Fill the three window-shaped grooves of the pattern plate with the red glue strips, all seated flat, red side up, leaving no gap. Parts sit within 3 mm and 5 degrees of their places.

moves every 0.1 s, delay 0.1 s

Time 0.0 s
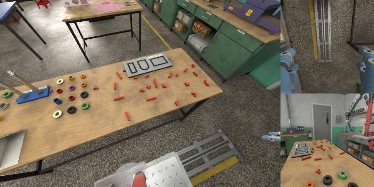C558 R628599249501600500466500594126t518426647i518574647m482574647r482426647e568470216 E570558

hold
R501502500
R502508501e504507501
R503516501e506514502
R503524501e507518502
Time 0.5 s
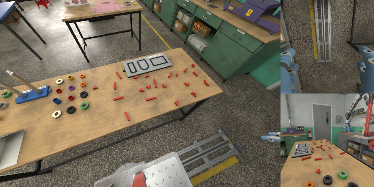C558 R627599248501600500466500594126t518426647i518574647m482574647r482426647e568470216 E570558

R500525500e507519502
R500524500e506518502
R499521500e504517501
R499520500e503517500
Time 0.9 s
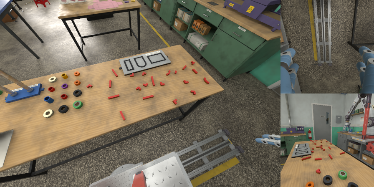C558 R621600247501600500466500594126t518426647i518574647m482574647r482426647e565469215 E570558

R499520500e502517500
R499519499e502517499
R498519499e501517499
R498515499e498516498
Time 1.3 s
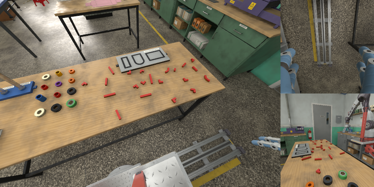C558 R616600245501600500466500594126t518426647i518574647m482574647r482426647e561467213 E570558

R498508499e496511497
hold
R499500500
hold
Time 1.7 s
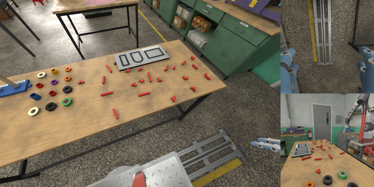C558 R614598244501600500466500594126t518426647i518574647m482574647r482426647e558466211 E570558

hold
hold
B501500502
B502500507
B504500515
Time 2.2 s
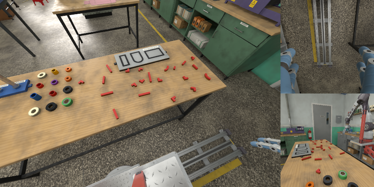C558 R614598244501600500466500594126t518426647i518574647m482574647r482426647e558466212 E570558

B507500522
B509500528
B511500535
B513499542
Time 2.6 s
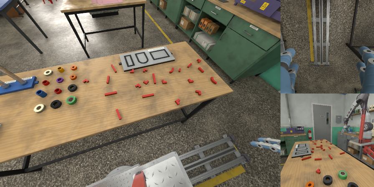C558 R614598244501600500466500594126t518426647i518574647m482574647r482426647e558466213 E570558

B516498547
B518498553
B520497558
B521496563
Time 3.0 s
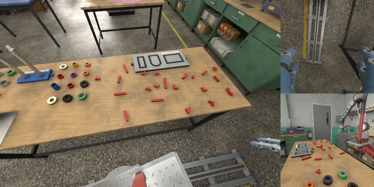C558 R614598244501600500466500594126t518426647i518574647m482574647r482426647e559466214 E570558

B522495568
B523493572
B525491575
B526489578
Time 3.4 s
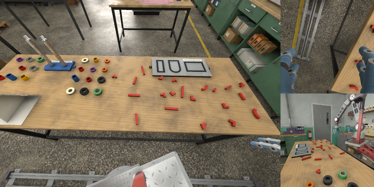C558 R614598244501600500466500594126t518426647i518574647m482574647r482426647e559466214 E570558

B526487581
B525486583
B524484585
B523482585
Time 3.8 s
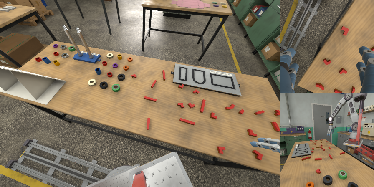C558 R614598244501600500466500594126t518426647i518574647m482574647r482426647e558466214 E570558

B522481585
B520481585
B518480584
B516480582
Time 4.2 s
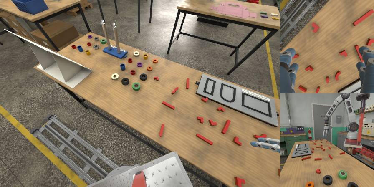C558 R614598244501600500466500594126t518426647i518574647m482574647r482426647e558466213 E570558

B514480580
B512480578
B510481574
B508483571
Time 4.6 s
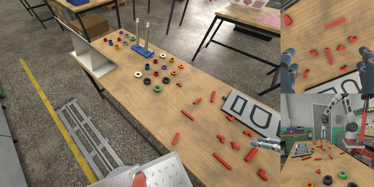C558 R614598244501600500466500594126t518426647i518574647m482574647r482426647e558466213 E570558

B506485567
B505486562
B503487556
B502488551
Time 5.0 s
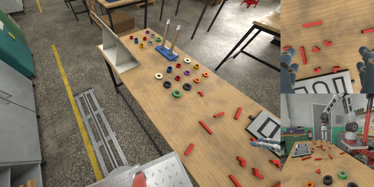C558 R614598244501600500466500594126t518426647i518574647m482574647r482426647e558466213 E570558

B502490546
B502492540
B501494533
B500495526
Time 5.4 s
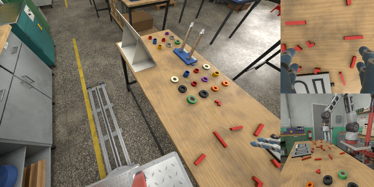C558 R614598244501600500466500594126t518426647i518574647m482574647r482426647e558466212 E570558

B500496520
B500498513
hold
hold
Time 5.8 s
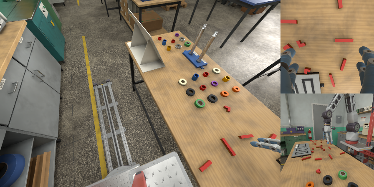C558 R614598244501600500466500594126t518426647i518574647m482574647r482426647e558466211 E570558

hold
hold
hold
E491499
E471497
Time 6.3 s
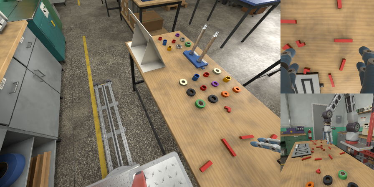C558 R614598244501600500466500594126t518426647i518574647m482574647r482426647e558466211 E570558

E444494
E415491
E388489
E365487
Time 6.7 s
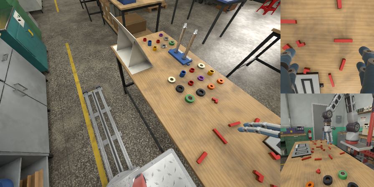C556 R608599272501600500444500583126t518426647i518574647m482574647r482426647e562467227 E556557

E347485
E336483
E331483
E334483
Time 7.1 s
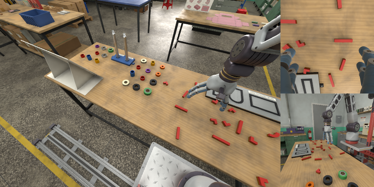C553 R562600330500600501405500531126t518426647i518574647m482574647r482426647e553468266 E518553

E343484
E359485
E381488
E408491
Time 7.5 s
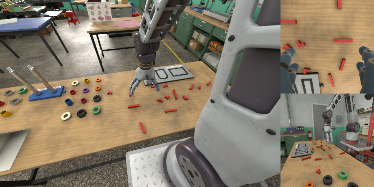C549 R488601347500600501406500466126t518426647i518574647m482574647r482426647e520469292 E480549

E438494
hold
hold
hold
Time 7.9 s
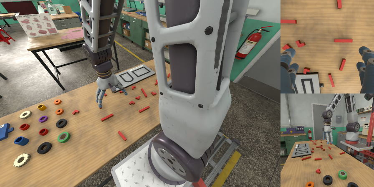C547 R457602340499600501418500442126t518426647i518574647m482574647r482426647e503469295 E465547

hold
hold
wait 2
R504500503t500503500i500497500m500497500r500503500
R510500507500501500500t500507500i500494500m500494500r500506500
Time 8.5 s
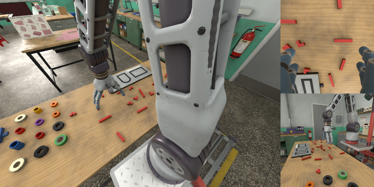C547 R456602340500600501419500441126t518426647i518574647m482574647r482426647e503469295 E464547

R522500517500502500500t500509500i500491500m500491500r500509500
R534500527500503500500t500510500i500490500m500490500r500510500
R543500535500504500500t500509500i500489500m500489500r500511500
R547500538501504500500t500507500i500489500m500489500r500511500
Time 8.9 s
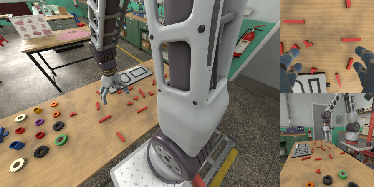C547 R468602348499600501417500444109t518438647i518562647m482562647r482438647e508469298 E464547

R549502539501504500500t500505500i500489500m500489500r500511500
R549506539501504500500t500505500i500489500m500489500r500511500
R549516539501504500500t500506500i500489500m500489500r500511500
R549527539501504499500t500507500i500489500m500489500r500511500
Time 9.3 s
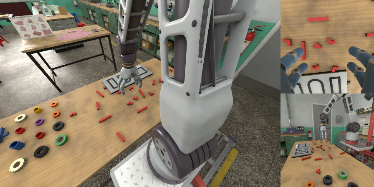C547 R489603365498600501414499449088t518445647i518549647m482549647r482451647e514471308 E464547

R548536539501504499500t500508500i500489500m500489500r500511500
R546541537501504500500t500509500i500489500m500489500r500511500
R537541529501503500500t500509500i500488500m500488500r500512500
R525538520501502499500t500509500i500488500m500488500r500512500
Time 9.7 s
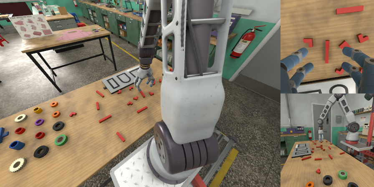C547 R509619381498600501411499454065t518455647i518536647m482536647r482464647e519480328 E464547

R513527510t500509500i500495500m500495500r500506500
R504515504t500510500i500495500m500495500r500505500
R501506500t500510500
Rt500506500
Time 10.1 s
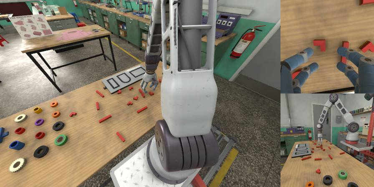C547 R514629385499600502411500455045t518467647i518528647m482528647r482473647e520485336 E464547

R500500500t500506500
Rt500505499i500493498m500493498r500507498
R500501501t500502500i500497500m500497500r500503500
R502505505t500504500i500495500m500495500r500505500
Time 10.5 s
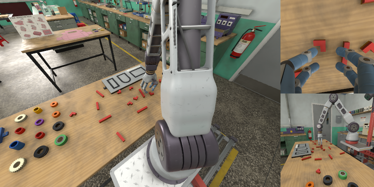C547 R514629385499600502411500455032t518475647i518523646m482523646r482477646e520485336 E464547

R505510509t500505500i500496500m500496500r500504500
R504514507t500506500i500495500m500495500r500505500
R501514503t500506500i500495500m500495500r500505500
R500512500t500505500i500495500m500495500r500505500
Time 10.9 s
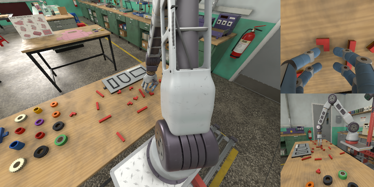C547 R516634387499600502410500455022t518480647i518519647m482519647r482481647e520489341 E464547

R500507500t500505500i500495500m500495500r500505500
R500503500t500505500i500495500m500495500r500505500
Rt500505500i500495500m500495500r500505500
Rt500506500i500495500m500495500r500505500
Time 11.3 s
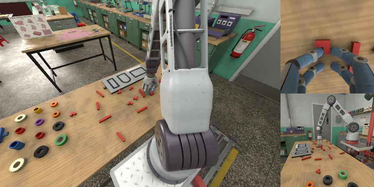C547 R516636388499600502411500455011t518486647i518513647m482513647r482487647e520490342 E464547

Rt500500499i500500499m500495500r500505500
Ri500500499m500495500r500505500
Rm500495500r500505500
Rt500507499i500492498m500495498r500505498
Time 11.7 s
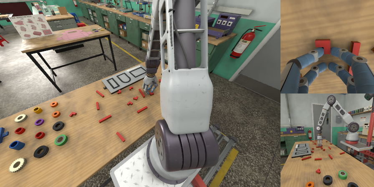C547 R516636388499600502411500455012t518486647i518514647m482507647r482493647e520490342 E464547

Rt500511496i500486495m500490494r500510494
Rt500514494i500481492m500485491r500515491
Rt500513494
Rt500512495m500487493
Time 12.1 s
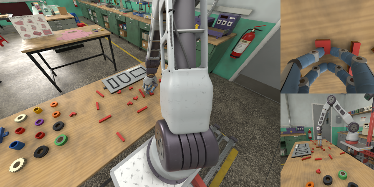C547 R516636388499600502411500455008t518489646i518513647m482505645r482495645e520490342 E464547

hold
hold
R500494500
R500487500
